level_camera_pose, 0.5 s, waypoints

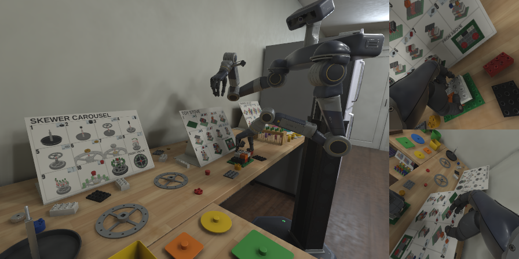R 144 20 1062, 0 100 1, -65 1 -76, 38, tips 15 20 125, 24 73 126, 6 73 126, -10 40 66, -22 39 59. L 272 319 947, 1 100 0, 76 -1 -65, 29, tips 16 -22 106, 15 -88 128, 6 -44 72, -10 -40 64, -21 -40 58. Base. Camera 373, 1 21 98, 100 -2 0
R536505515500600501435501424038t500500500i500500500m500500500r500500500l500500500 L568580487501600500576499435029t500500500i500500500m500500500r500500500l500500500 B500500500

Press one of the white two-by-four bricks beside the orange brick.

Rr500501499l501500499 L568581487501600500576499435021t501496500i500502500m500500494r500500495l501500497
